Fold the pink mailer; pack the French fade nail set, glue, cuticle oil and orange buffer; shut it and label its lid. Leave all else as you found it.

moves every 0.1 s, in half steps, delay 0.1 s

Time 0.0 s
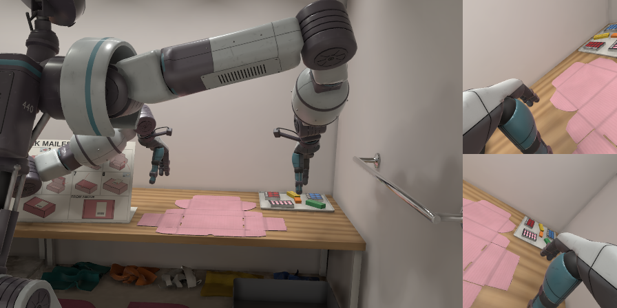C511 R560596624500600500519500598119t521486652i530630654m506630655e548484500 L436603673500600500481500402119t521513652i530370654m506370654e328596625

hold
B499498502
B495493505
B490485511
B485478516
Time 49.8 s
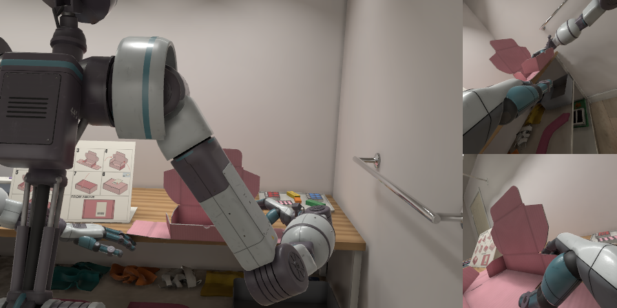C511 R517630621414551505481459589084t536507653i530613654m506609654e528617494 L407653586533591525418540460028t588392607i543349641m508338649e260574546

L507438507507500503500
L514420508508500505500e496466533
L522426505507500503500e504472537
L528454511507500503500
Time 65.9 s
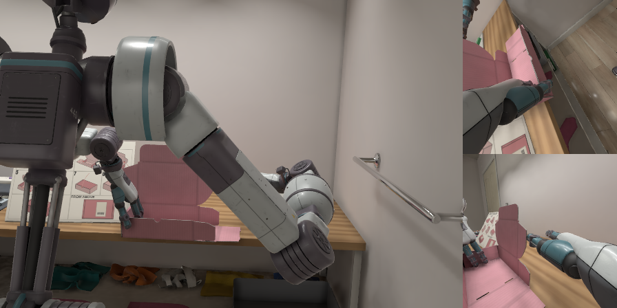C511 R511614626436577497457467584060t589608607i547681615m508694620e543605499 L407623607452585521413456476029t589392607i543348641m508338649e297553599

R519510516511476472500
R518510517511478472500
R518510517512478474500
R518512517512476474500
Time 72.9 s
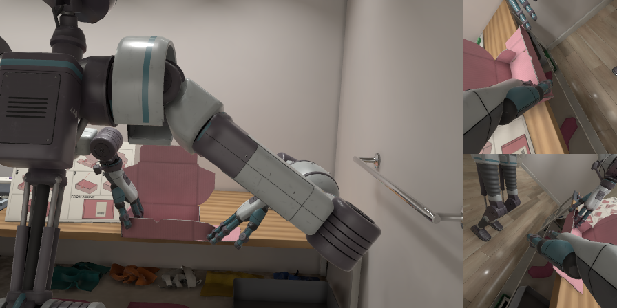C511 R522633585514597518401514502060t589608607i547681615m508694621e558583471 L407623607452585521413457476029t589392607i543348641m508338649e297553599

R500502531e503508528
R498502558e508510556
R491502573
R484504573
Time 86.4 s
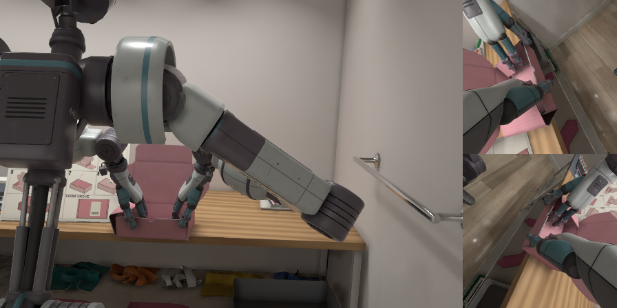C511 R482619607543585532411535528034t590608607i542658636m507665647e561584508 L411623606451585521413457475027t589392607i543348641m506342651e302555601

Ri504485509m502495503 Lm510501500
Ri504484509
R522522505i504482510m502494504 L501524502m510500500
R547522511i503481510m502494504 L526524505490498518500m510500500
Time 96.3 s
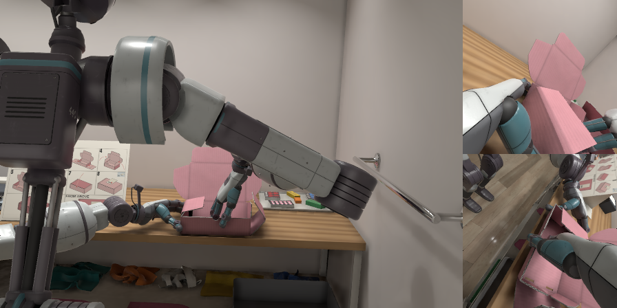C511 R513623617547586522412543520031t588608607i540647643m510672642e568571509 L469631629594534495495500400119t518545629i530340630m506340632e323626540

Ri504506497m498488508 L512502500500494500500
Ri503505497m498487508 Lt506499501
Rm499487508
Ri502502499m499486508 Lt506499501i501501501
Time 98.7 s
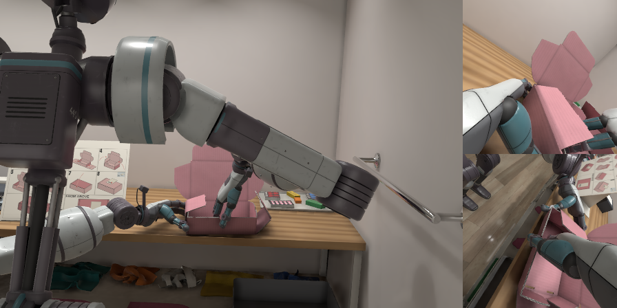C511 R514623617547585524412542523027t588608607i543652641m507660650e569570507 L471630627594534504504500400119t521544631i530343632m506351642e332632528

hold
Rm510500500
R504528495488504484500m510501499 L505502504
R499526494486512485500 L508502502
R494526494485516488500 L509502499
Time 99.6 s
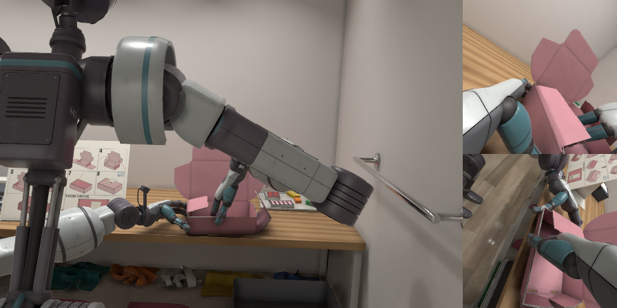C511 R511622616548587512416541535026t589608607i543652641m512656652e566574510 L472630626594534504504500400119t520543631i530343632m506350641e333632528

R492522495485520491500m503510495 L517502494
R493522497487520489500t499501499m502510495 L519502493t503500500
R493520497488520491500m502510495 L519502493t503498502i500502502m501504502
R493520497486520492500m501509495 L519502493t503498502m501504502
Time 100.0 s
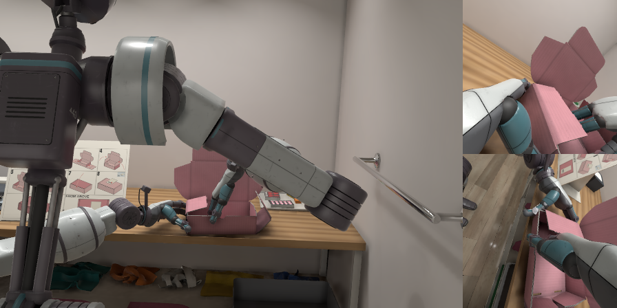C511 R509622615547588502420542544028t589608607i543652641m515660650e564578512 L473630626594534503504500400119t520544630i530342632m505349641e334632528

R493520497486518492500m500508495 L516502492
R495518499489514493500m496506496 L515502493t502498501m501506502
Ri500500499m494504497
Rt498502500m496502499 Li500504503
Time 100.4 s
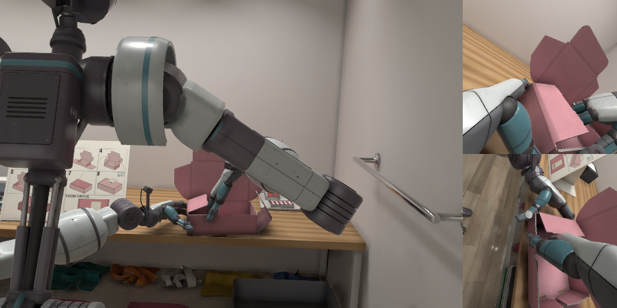C511 R507622615545589493424542550032t590607607i543652641m513666646e562581514 L475630625594534504505500400119t520544630i529341631m505348641e336633526

Rm496500500
R502516499494502490500t498502499m496498501 Lt502497502i500505503m500507502
Rt498502499m497497502
R503516498t498502499i501500500m498495503
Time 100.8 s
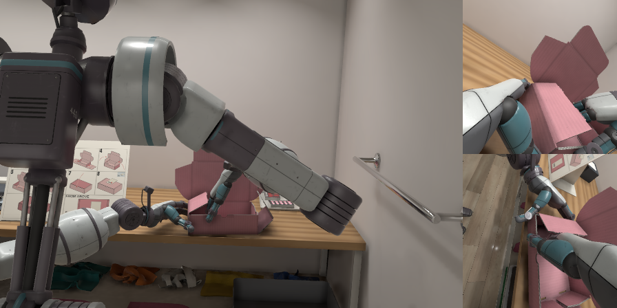C511 R507623615545589493425542550032t589608607i543651640m508668645e562581515 L475630625594534504505500400119t521544630i529342632m505349641e337633525

Rm498495504 Lt501497502i501503502
R507514496498506492500m498494504
R507512489503514493500m499493505
R510508482510522494500i500501500m498492505
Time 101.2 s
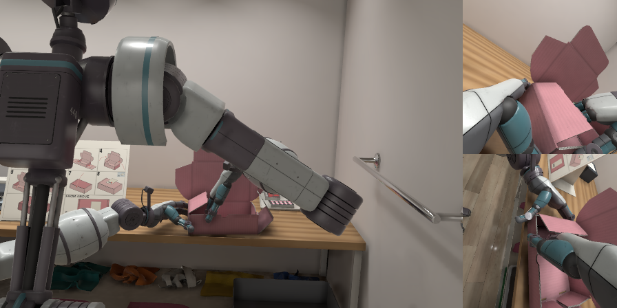C511 R507623614545589494425541552031t589608607i543651640m508667646e562581514 L475630625594534504504500400119t521544630i530343632m505349641e337633525

R510504478517528497500m499492505
R507500477521528499500m500494503 Lt500498501
R503496477523526500500i499499500m501501499e500504439 Li500501501m500505502
R502496480527522498500m501503498 Lt499500500m500504501
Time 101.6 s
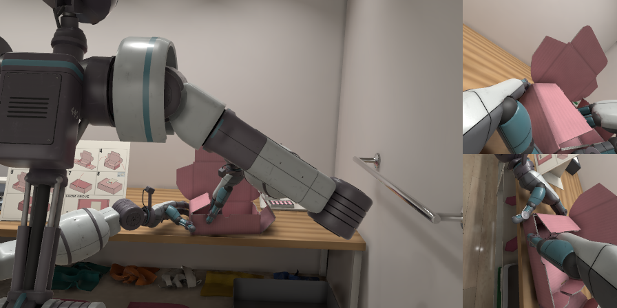C511 R509623610544590498436533570027t589608607i543652640m507658651e564580503 L476630625594534504504500400119t522543631i530344633m505350642e338633526

R500498484531516497500 Li500499500m500503501
R499498487535510495500t498502499 Lm500502501
R496498486536508494500
R496498486536508494500
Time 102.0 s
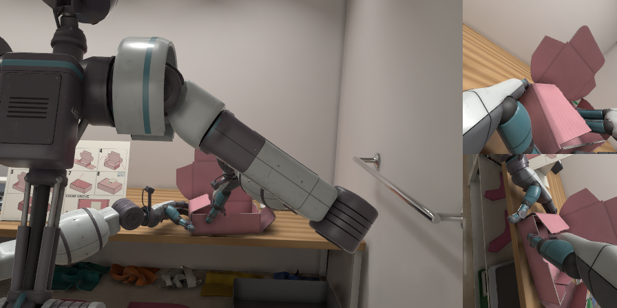C511 R509622607546588514445516582028t589608607i542651640m507661649e563582488 L476630625594534504504500400119t521544630i530343632m506350642e337633526

R496500486536508494500
R497500488536508494500 Li501500500m500501500
R497502488536508494500
R496502490536506494500
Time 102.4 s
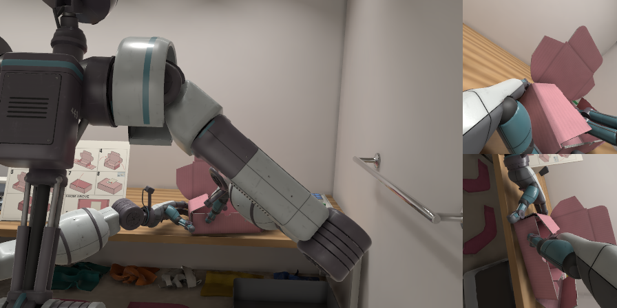C511 R508621606550580533450495587028t588608607i542651640m507661649e554589470 L476630625594534504504500400119t521544630i530342632m506350642e337633526

R497504495537500499500t498501500
R499506498536494501500 Li500501501m500502500
R501508502537490503500 Li500502501
R502510503537490503500t499501499
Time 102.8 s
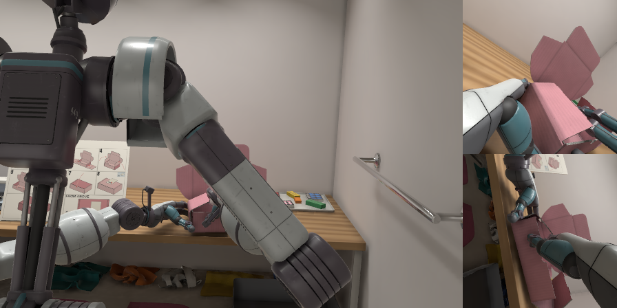C511 R508621605549569553450473582028t588608607i542651640m507662649e539597452 L476630625594534504504499400119t521544630i530341632m506351642e337633526

R500510504535488504500 Lt500499501
R500510504535488504500t500501499 Lt500498502i500502502m500502501
R500510504536490506500 Li500503502
R500510504534490505500
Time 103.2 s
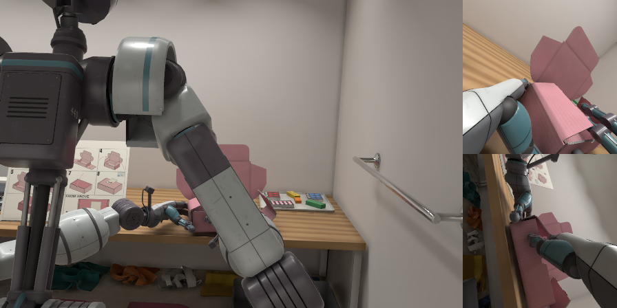C511 R508622607542554573445451567028t588608607i542651640m507662649e525601439 L476630625594534504504499400119t521543631i530343632m506352642e337633526

R500510504528492504500 Lt500497501i500504503m500504502
R500508504523494503500 Lt500498501i501503503m500503502
R500504504 Li501502502
Rt501500500 Lt501498501i500501501m500501501
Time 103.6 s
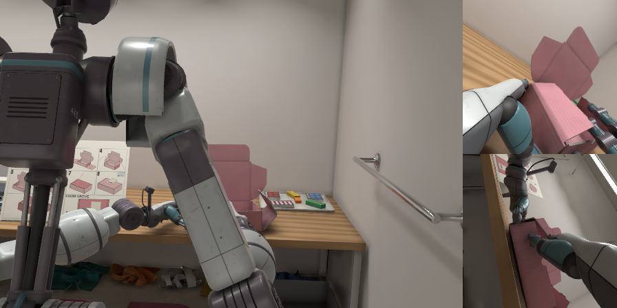C511 R508623608535540585442438553028t588609606i542651640m507662649e510608435 L476630625594534504504500400119t520542632i530344634m506353643e337633525

hold
Lt501499500i500500501
Ri501501501 Lt501500500m500501500
Rt500499500 Li500501500
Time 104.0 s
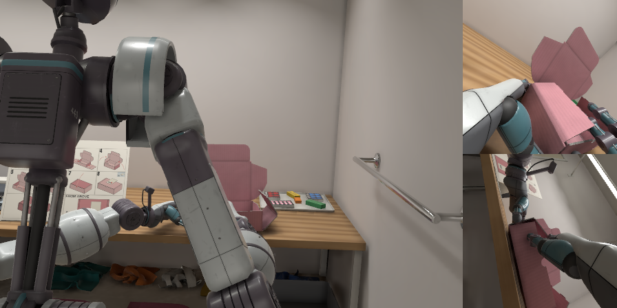C511 R508623608535540585442438553028t589608607i542651640m507662649e509608435 L476630625594534504504500400119t521540633i530343634m506352644e337633525

R498504501502504503500
R497510499505508509500i500499500 Li500501500
R495514496507510515500
R493514497508512516500 Lt500501500
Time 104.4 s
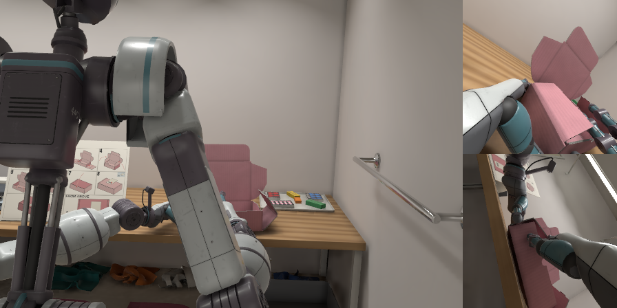C511 R508624608536539585446434553029t589607607i543652641m507662649e504610435 L476630625594534504504500400119t521540633i530343633m506352643e337633525

R493516497509512518500t500501500
R495518496509512518500t499501500
R496516498510514517500
R496516498510514517500
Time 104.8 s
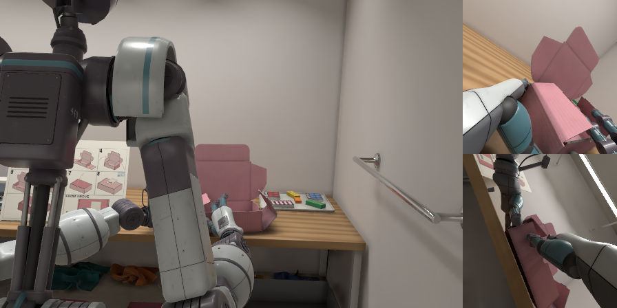C511 R507627606537538585459425552028t589608607i543652641m507662649e488616434 L476630625594534504504500400119t521541633i530343633m506352643e337633526

R495516499508514516500
R495516499508512516500 Lt500499500i500502502m500492492
R496512500506510513500 Lm500491490
Lm500491491
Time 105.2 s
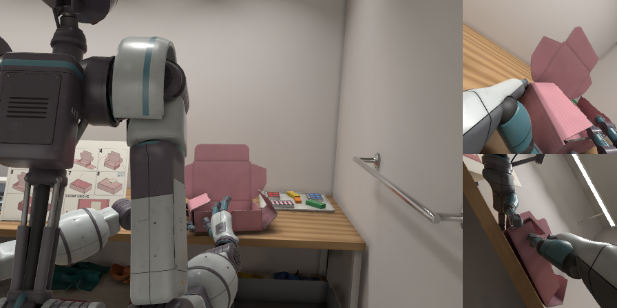C511 R506630605538537585472417549028t588609607i543652641m507662649e471620436 L476630625594534504504499400119t521541633i530342632m506347639e337633526

R499502503501504502500t501499500 Li501504503m500497498
Lm500500501
Li501505504m500502502
R500500500500500500500t502500500 L500500500
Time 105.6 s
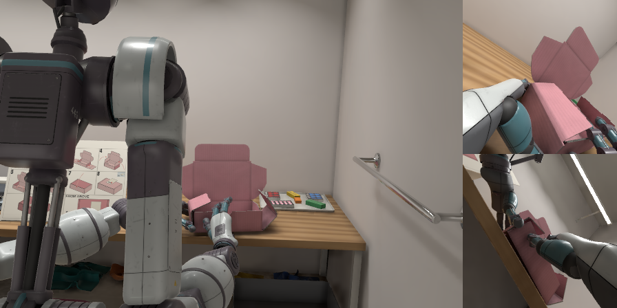C511 R505631605538537585474416548028t588608607i543652641m507662649e467621437 L476630625594534504504499400119t521540633i530342633m506342634e337633526

hold
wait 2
Rt503498500 Li500502501
Rt500500499
R500498504 L501500497
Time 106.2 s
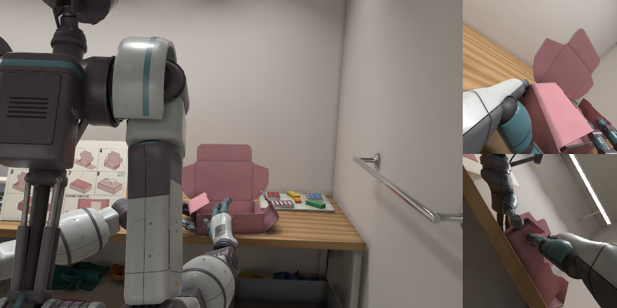C511 R505631605538537585474416548029t590608607i543652641m507662649e468620436 L476630625594534504504499400119t521540633i530345635m506343635e337633526

R500494507497506499500t499500500 L500498493i500502501
R500492507t499500500 L502498492
hold
hold
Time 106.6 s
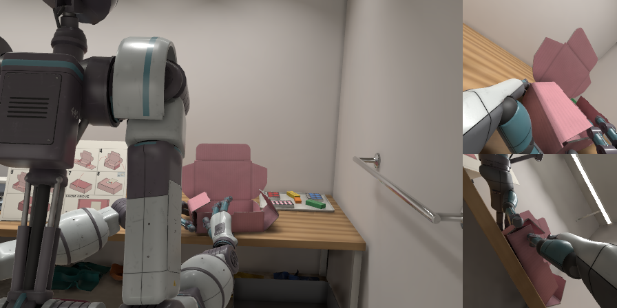C511 R505630605539537584474417549028t589608607i543652641m507662649e467621437 L475630624594534504505499400119t521540633i530342633m506343635e337633525

Rt501499500 Li500505503
R499502505 L501500497501504502500t500498502i500503502m500502502
R499506503 L496500500502508499500t500495506i500502501m500506505
R498508501 L490500506502510499500t500491508i501501501m500509508
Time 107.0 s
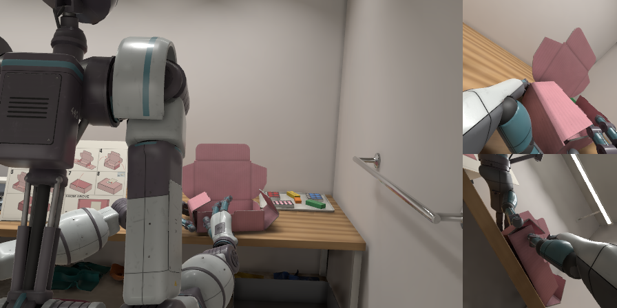C511 R506630605539537584474416549028t587608607i543652641m507662649e467621437 L475630624594534503504499400119t521540633i529342632m506344635e336633526

R500510500t501500500 L487500510502512499500t501489509m500510509
R500508500 L484496512501512497500t501490507m500499499
L484498512499514498500
Rt501499500 L484498512499514498500
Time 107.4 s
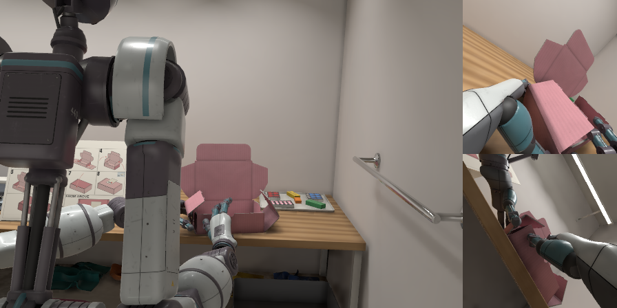C511 R505632605540537584475417549028t588608607i543652641m507662649e466621437 L473629626594533496496500400119t522528643i530343633m506350643e328629535

L484496512502512499500t500498501
L484498512502512499500
R502500499 L486498511499512498500t500498501
L485496514499512498500
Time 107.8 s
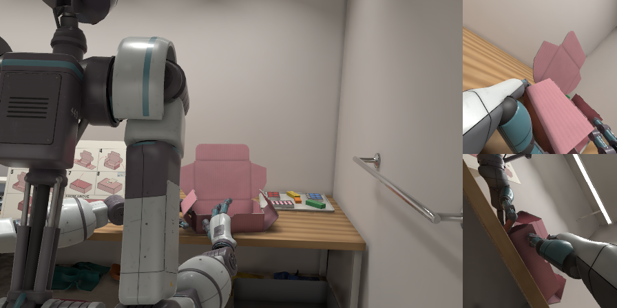C511 R505632605540537584475417549029t589608606i543652641m507662649e465621437 L470629627594532488487500401119t522524646i530343633m506347639e318621548

L486496516500512500500
L486496520500512500500
L489496521500512500500
Rt499501500 L490496522500510500500
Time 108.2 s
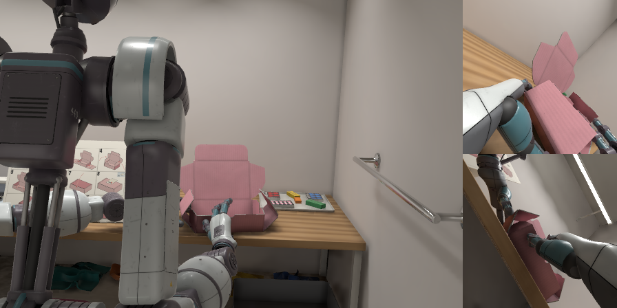C511 R506632605540537584475417549029t589607607i543652641m507662649e465621437 L467628630593531480478500402119t522523646i530343633m506347639e310610561

L490494522500510500500
L488496519500510500500
L491496512t500499501
hold
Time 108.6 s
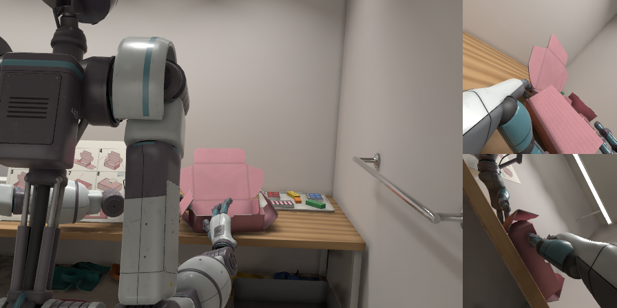C511 R506632605540537584475417549028t589608606i543652641m507662649e465621437 L465627634591530473471500404119t522523647i530343633m506347639e306596576

Lt500503499i500502501m500501500
L502498499t500497500i499509505m500506502
Lt500510494i500503503m500502502
Lt500506496i500498499m500504504
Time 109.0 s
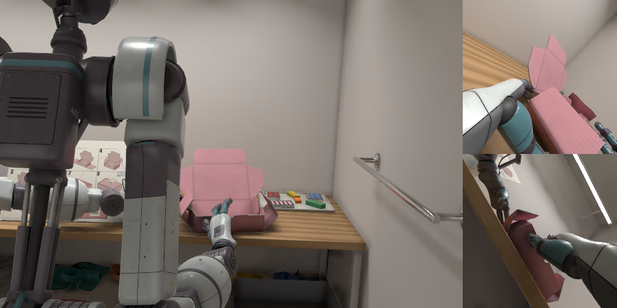C511 R506632605540538584475417549028t589608607i543652641m507662649e465621437 L464627635591531472471500404119t522523647i530345635m506349639e305594577

Lt500502499m500506506
Lt499493504i500498498m500509507
R499498498 Lt500492505m500510508
Lm500511507
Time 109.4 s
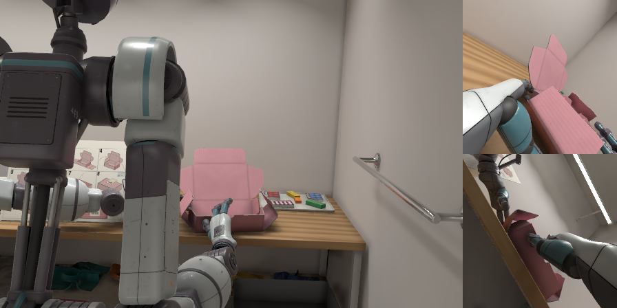C511 R506632605540538584475417549028t589608607i543652641m507662649e465621437 L465627635591531472471500404119t522526645i530344634m506356646e305594577

Lt500499501m500511506
Lm500499499
R500500500 Lt499500500
Lt500497502
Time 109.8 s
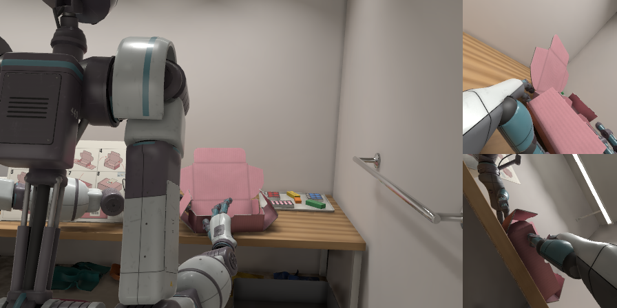C511 R505632605540538584475417549028t588608606i543652641m507662649e465621437 L464627635591531472471500404119t521521648i530344634m506365652e305594577

Lt500494503
Lt501495503
Lt500495502
Lt500495501i500502501m500503500
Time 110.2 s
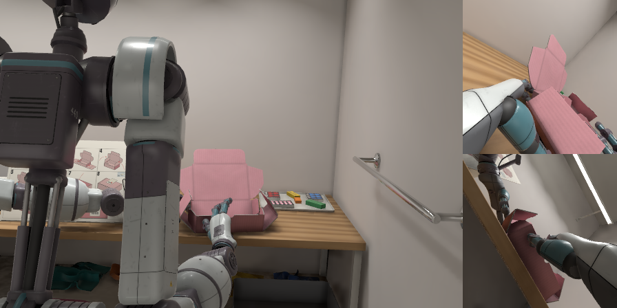C511 R505632605540538584475417549028t588608606i543652641m507662649e465621437 L465627635591531472471500404119t521516651i530344634m506361650e305594577

Lt500483504i500508505m500507502
L500500504t500498501i500502503m500504502
L500500507t500504499i500504504m500499499
Lt500506499i500505506m500497499
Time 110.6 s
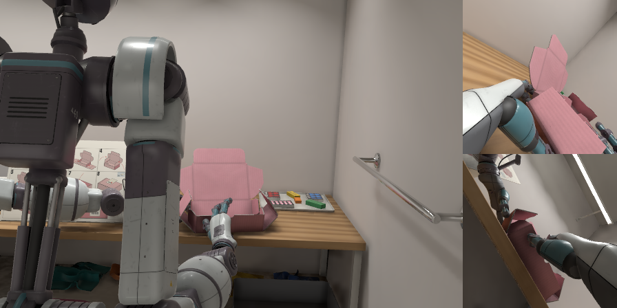C511 R505632605540537584475417549028t588608606i543652641m507662649e465621437 L465627635591531472471500404119t521505654i530349637m506365651e305594578

Lt500501500i500509508m500497499
Li500505505
Lt500491502i500505501m500502500
L500500500t501477504i500511503m500507501
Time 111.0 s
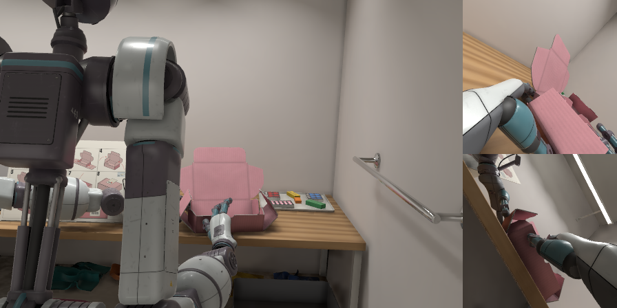C511 R505632605540537584475417549028t588608606i543652641m507662649e465621437 L464627636591531472471500404119t521511653i529354644m506362650e305593578

Lt501463504i500519506m500512502
Lt501464502i500519506m500511502
Rt501499501 Lt501474499i500516505m500509502
Lt502483495i500515504m500509503
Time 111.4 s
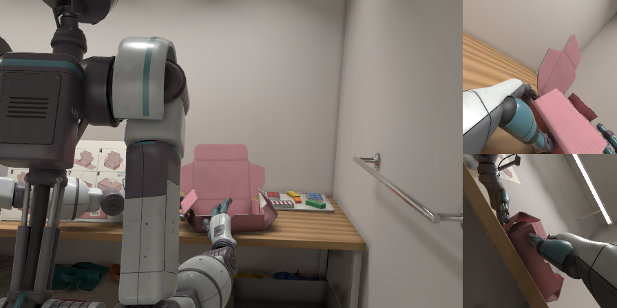C511 R505632605540537584475417549028t588608606i543652641m507662649e465621437 L464627636591531472471500404085t521477657i530370649m506373652e305593579

Lt502490495i500512504m500507503
Lt503469485i500541501m500537498
Lt502479492i500533501m500532498
Lt501494497i499520500m500520498
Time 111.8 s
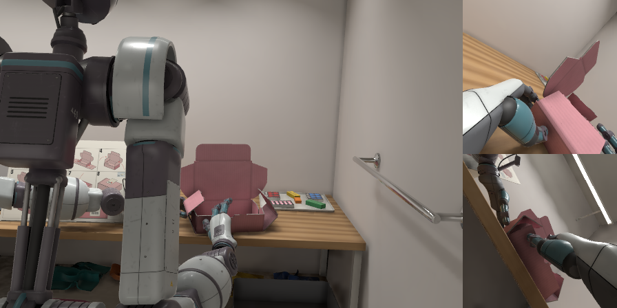C511 R505632605540537584475417549029t589608607i543652641m507662649e465621437 L464627636591531472471500404046t522455651i530388654m506390655e305593579

L502500496t500509504i500503500m500504500
Rt501500499 Lt499513504i500498500m500501500
Lt498526505i500501501m500503501
Lt499530504i500505501m500500501
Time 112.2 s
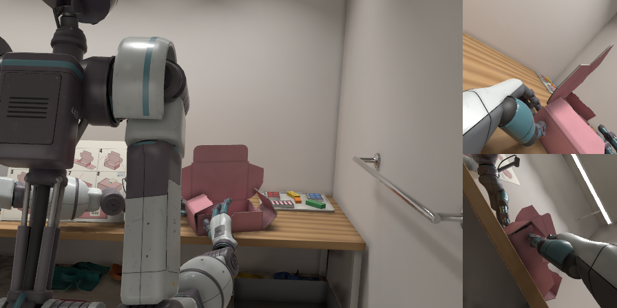C511 R505632604539537584474417549028t588608608i543652641m507662649e466620436 L464627636591531473471500404028t522453650i530403654m505407654e305593578

Lt500531502i500502501m501496501
Rt502499499 Lt501527499i500498500m501491500
Lt501519499i500493500m501487500
Lt500506499i500490499m500489499
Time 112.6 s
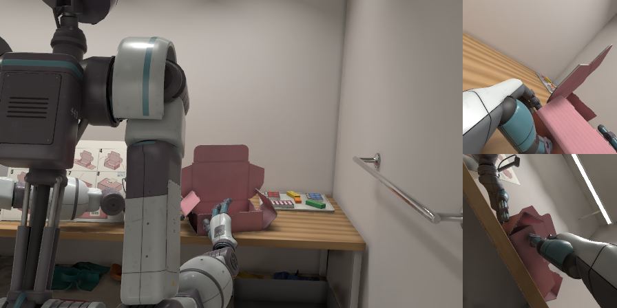C511 R505632604539537584474417549028t588608607i543652641m507662649e466621436 L464627636591531473471500404067t521489653i530401655m506402655e305593578

Lt500501501i500487499m500491500
Lt500502501i500485499m499491500
R500500500500502500500 Lt500506501i500484499m500490500
Lt500509500i500485498m500490500
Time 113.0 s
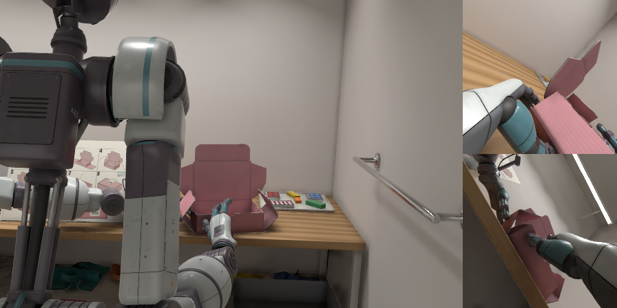C511 R505632605540537584475417549029t590607606i543652641m507662649e465621437 L464627636591531472471500404090t521497653i530385654m506388655e305593578

Lt500510500i500487498m500490500
Rt499500501
Rt499501501
Li500502501
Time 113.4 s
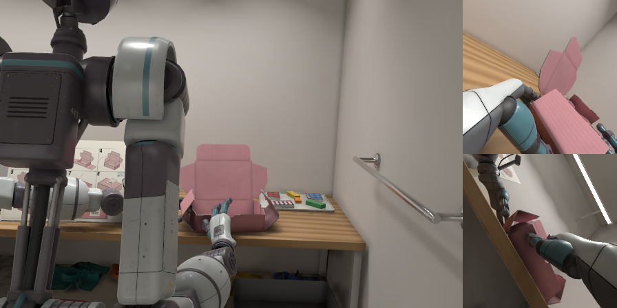C511 R505632605540537583475417549029t590607606i543652641m507662649e464621437 L464627636591531472471500404118t521509653i530365652m506376655e305593578

Li500505502
Rt501499500 Li500506502
Rt500499500 Li500507502
Li500507502
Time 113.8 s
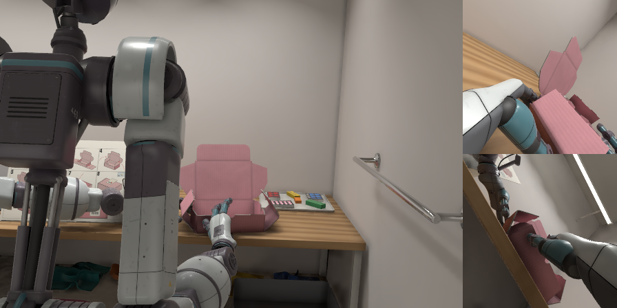C511 R505632605540537584475417549028t589608607i543652641m507662649e465621437 L464627636591531472471500404117t521510653i530368653m506375655e305593578

Rt499501500 Li500506502
Li500506502
hold
Rt500500499 Li500505501
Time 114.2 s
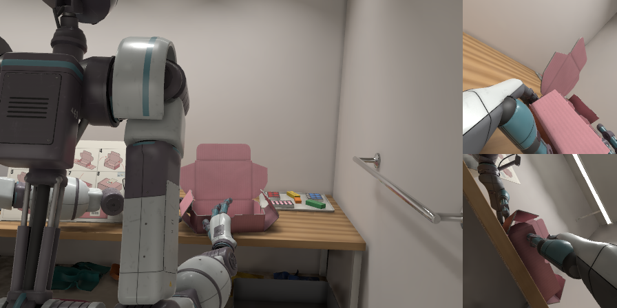C511 R505632605540537584475417549029t589608607i543652641m507662649e465621437 L464627636591531472471500404115t521510653i530373654m506375655e305593578

Rt498501499
Rt500499500
Rt499500500
Rt500499500 L503500498
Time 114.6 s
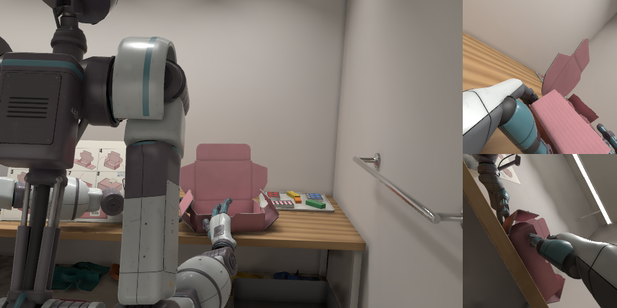C511 R505632605540537584475417549028t588609606i543652641m507662649e465621437 L464627636591531472471500404114t521510653i530376655m506375655e305593578

R501500502 L507500493500492500500
R500500504t500501500 L508500490500488500500e519572435
Rt499501500 Le512544458
Li500502501
